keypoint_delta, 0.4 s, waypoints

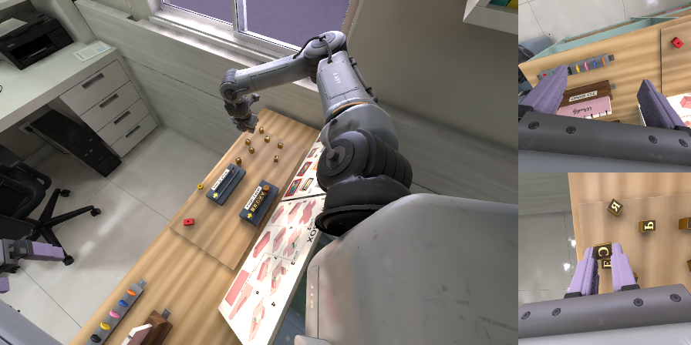R -42 701 626, 15 93 33, 91 0 -42, 21. L -470 466 39, 1 100 6, 83 -4 56, 94. Base. Head -81 60. Camera 796, 0 87 50, 100 0 0

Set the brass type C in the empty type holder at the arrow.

R501493438455500478419500525 L500500500 B500500500
